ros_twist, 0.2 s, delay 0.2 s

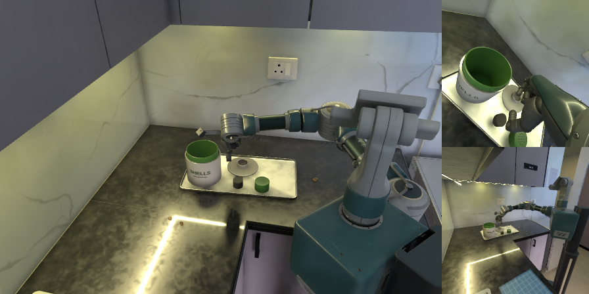R 662 -74 148, 0 -5 -100, 88 -47 2, 22, tips 16 20 107, 17 70 108, 6 44 74, -10 40 66, -21 39 60. Base. Camera -206 459 884, 71 -41 -56, -52 -85 -3

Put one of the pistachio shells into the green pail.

twist: {linear: {x: -0.095, y: -0.065, z: -0.030}, angular: {x: -0.07, y: -0.02, z: -0.71}}
gripper: {position: 0.019}
thumb: {thumb_x: 0.001, thumb_y: 0.008, thumb_z: 0.002}
index: {index_x: 0.000, index_y: 0.000, index_z: 0.000}
middle: {middle_x: 0.000, middle_y: 0.000, middle_z: 0.000}
ring: {ring_x: 0.000, ring_y: 0.000, ring_z: 0.000}
little: {little_x: 0.000, little_y: 0.000, little_z: 0.000}
cmd_vel: {linear: {x: 0.000, y: 0.000}, angular: {z: 0.00}}
